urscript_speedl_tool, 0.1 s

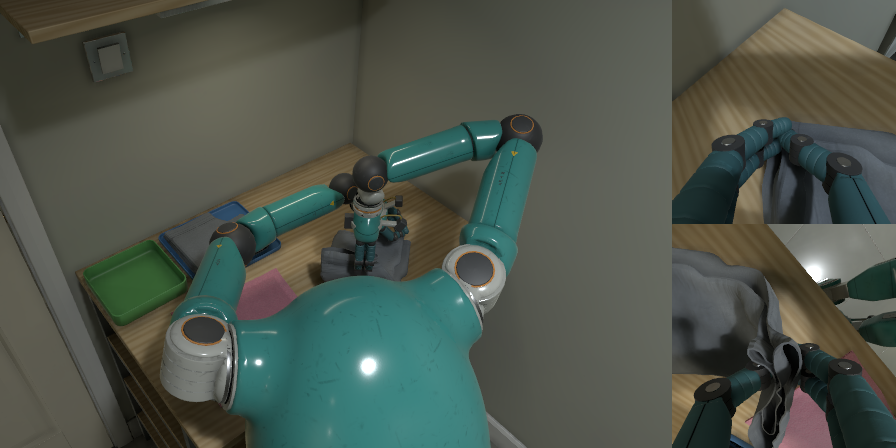R 97 895 854, 1 100 -8, -2 -8 -100, 0, tips 0 -10 145, 12 4 147, -12 5 147. L 205 972 1043, 65 73 20, -2 28 -96, 0, tips 0 3 146, 12 -1 147, -12 -9 148. Base. Camera 1820, 3 67 74, 100 -4 0

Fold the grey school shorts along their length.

speedl(in_tool([0.000, 0.000, 0.000, 0.00, 0.00, 0.00]), a=5) # right
rq_move(254) # right
set_thumb([0.000, 0.000, 0.000]) # right
set_index([0.000, 0.000, 0.000]) # right
set_middle([0.000, 0.000, 0.000]) # right
speedl(in_tool([0.011, 0.034, 0.012, -0.09, 0.04, 0.11]), a=5) # left
rq_move(254) # left
set_thumb([0.000, 0.000, 0.000]) # left
set_index([0.000, 0.000, 0.000]) # left
set_middle([0.000, 0.000, 0.000]) # left
set_base([0.000, 0.000, 0.00])
